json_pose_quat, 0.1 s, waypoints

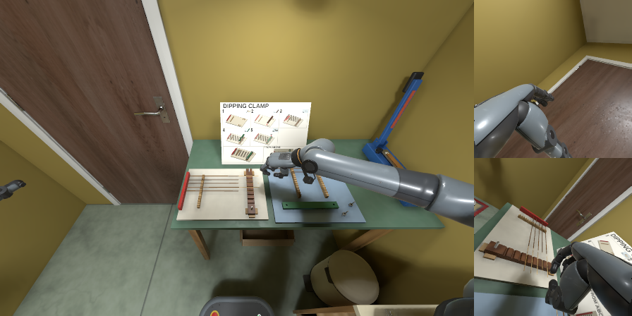R 574 -141 105, 12 8 -99, 41 90 12, 2, tips 17 33 107, 25 60 109, 6 44 75, -13 40 66. L 340 484 393, 99 -10 10, -8 -97 -24, 96, tips 17 13 122, 29 -106 123, 6 -107 125, -18 -107 121. Base. Head 0 46. Camera 156 0 648, 69 0 -73, 0 -100 0
{"right": {"position": [0.574, -0.141, 0.105], "rotation": [0.051, 0.212, 0.975, 0.052], "gripper": 0.002, "thumb": [0.017, 0.033, 0.107], "index": [0.025, 0.060, 0.109], "middle": [0.006, 0.044, 0.075], "ring": [-0.013, 0.040, 0.066]}, "left": {"position": [0.340, 0.484, 0.393], "rotation": [0.053, -0.660, 0.116, -0.740], "gripper": 0.096, "thumb": [0.017, 0.013, 0.122], "index": [0.029, -0.106, 0.123], "middle": [0.006, -0.107, 0.125], "ring": [-0.018, -0.107, 0.121]}, "base": [0.000, 0.000, 0.000], "head": [0.001, 0.798]}

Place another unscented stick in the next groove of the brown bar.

{"right": {"position": [0.599, -0.228, 0.094], "rotation": [0.084, -0.128, 0.988, -0.011], "index": [0.026, 0.060, 0.109], "middle": [0.006, 0.044, 0.074]}, "left": {"position": [0.339, 0.483, 0.393], "rotation": [0.049, -0.658, 0.122, -0.742], "index": [0.029, -0.106, 0.124]}, "base": [-0.001, 0.000, 0.000], "head": [0.005, 0.799]}
